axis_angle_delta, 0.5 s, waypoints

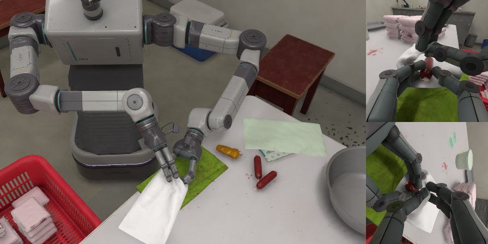R 776 253 93, 65 39 -66, 66 15 74, 0, tips 0 -3 146, 12 6 148, -12 6 147. L 772 262 49, 85 -46 -25, -47 -88 0, 13, tips 0 17 145, 12 -10 145, -12 -18 147. Camera 1363 205 948, -68 9 -73, 8 100 4

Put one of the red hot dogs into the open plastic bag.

right position: 0.0 0.0 0.0; thumb: 0.0 1.5 -0.8; index: 0.0 -1.2 -0.6; middle: 0.0 -1.2 -0.6
left position: 0.1 0.0 -0.2; rotation: -0.05 -0.49 0.87 0.2; gripper: 0.0; thumb: 0.0 -0.8 -0.3; index: 0.0 0.3 -0.1; middle: 0.0 0.9 -0.2
